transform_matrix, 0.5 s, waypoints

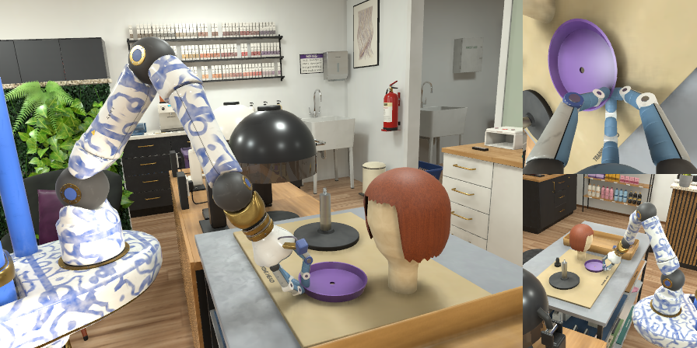R 335 -420 28, 44 -24 -87, -76 41 -50, 0, tips 0 -8 146, 7 5 145, -6 5 144. Base. Camera -163 -903 433, 63 74 -23, 75 -66 -6
matrix: -0.477 -0.761 0.440 0.335 -0.879 0.413 -0.239 -0.420 0.000 -0.501 -0.866 0.028; gripper: 0.000; thumb: 0.000 -0.008 0.146; index: 0.007 0.005 0.145; middle: -0.006 0.005 0.144
base: 0.000 0.000 0.000

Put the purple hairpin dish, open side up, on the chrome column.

matrix: -0.454 -0.770 0.449 0.328 -0.891 0.396 -0.222 -0.394 -0.007 -0.500 -0.866 0.077; gripper: 0.005; thumb: 0.000 0.008 0.136; index: -0.009 -0.008 0.132; middle: 0.008 -0.008 0.133
